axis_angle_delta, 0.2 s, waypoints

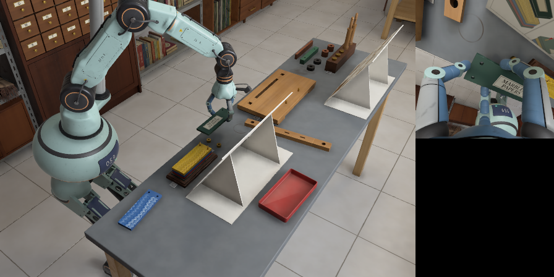R 443 228 100, 0 0 -100, -29 -96 0, 61, tips 0 -37 146, 35 20 146, -34 19 146. Base. Camera 812 -952 1004, -27 72 -64, 94 34 -1

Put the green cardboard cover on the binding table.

position: 0.8 5.3 -1.3; rotation: 0.96 -0.25 0.13 0.4; gripper: 4.7; thumb: 0.0 1.0 -0.3; index: -1.6 -0.6 -0.4; middle: 1.6 -0.6 -0.4
base: 0.0 0.0 0.0
